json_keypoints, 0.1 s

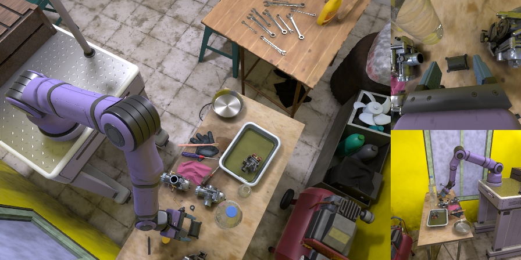R 860 -168 71, 70 21 -68, 28 -96 0, 68. Camera 939 -145 1099, -24 30 -92, 86 51 -5
{"arm": {"points": [775.7, -193.1, 153.0, 847.2, -125.9, 71.2, 872.2, -210.2, 71.0]}}

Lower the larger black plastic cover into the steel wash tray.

{"arm": {"points": [784.5, -187.1, 132.8, 856.1, -120.0, 50.9, 881.0, -204.3, 50.8]}}
